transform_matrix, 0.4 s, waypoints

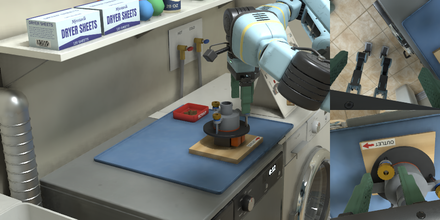R 329 -370 173, 1 -1 -100, 56 83 -1, 40. L 432 -20 306, 0 0 -100, 0 -100 0, 110. Base. Camera 735 1301 794, -7 -93 -35, -99 10 -5
right matrix: -0.829 0.559 0.005 0.329 0.559 0.829 -0.010 -0.370 -0.010 -0.005 -1.000 0.173; gripper: 0.040
left matrix: 1.000 0.000 0.000 0.432 0.000 -1.000 0.000 -0.020 0.000 0.000 -1.000 0.306; gripper: 0.110
base: 0.000 0.000 0.000

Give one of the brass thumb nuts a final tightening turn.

right matrix: -0.830 0.558 0.009 0.302 0.558 0.830 -0.009 -0.348 -0.012 -0.003 -1.000 0.248; gripper: 0.080
